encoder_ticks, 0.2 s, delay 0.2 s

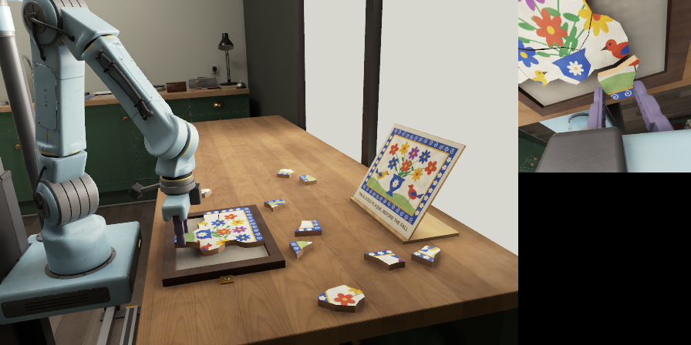R joints 49 10 14 132 -15 44 -35, 330 -201 54, 0 0 -100, -15 -99 0, 37. Torso joints 374. Base. Camera 358 -933 397, 18 94 -30, 98 -20 -5
2611,2164,2209,3555,1874,2543,1647,37,374,0,0,2048

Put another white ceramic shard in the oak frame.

2608,2163,2208,3561,1875,2539,1660,0,374,0,0,2048
